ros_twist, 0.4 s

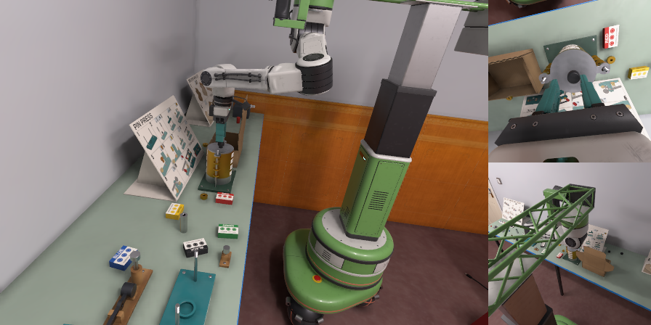R 605 187 191, -1 0 -100, 0 100 0, 41. Base. Camera 468 1191 586, 3 -90 -44, -99 -9 10

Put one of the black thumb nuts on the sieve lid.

twist: {linear: {x: 0.115, y: -0.173, z: 0.045}, angular: {x: 0.02, y: -0.07, z: 0.10}}
gripper: {position: 0.041}
cmd_vel: {linear: {x: 0.000, y: 0.000}, angular: {z: 0.000}}
